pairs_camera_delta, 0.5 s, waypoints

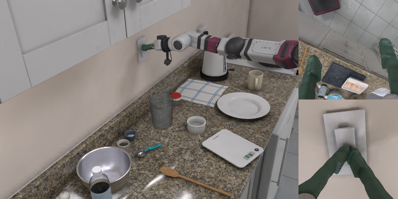R -18 -253 1485, -76 -1 65, -64 10 -76, 0. L 473 134 605, 5 86 51, 20 49 -85, 100. Camera 1803, -6 -86 -50

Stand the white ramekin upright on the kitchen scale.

R: position x=+65 y=+48 z=-21 rotation rx=-6.2 ry=+1.4 rz=-11.8 grip=+36 | L: position x=-3 y=-1 z=+2 rotation rx=-0.1 ry=+0.1 rz=-0.1
